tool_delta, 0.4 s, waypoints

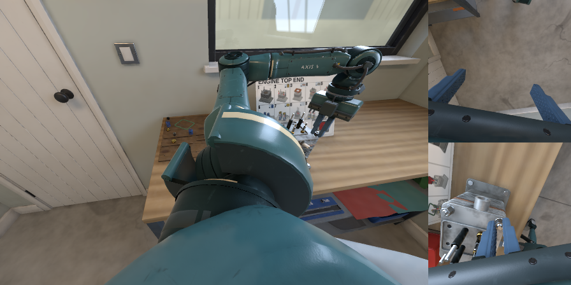R 350 281 393, 0 100 0, 62 0 -78, 12. L -459 231 -36, 0 100 0, -22 0 -98, 110. Base. Head -77 40. Camera 455, 0 64 77, 100 0 0

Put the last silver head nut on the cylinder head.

R500500500500500500515 L500500500 B500500500 E501500
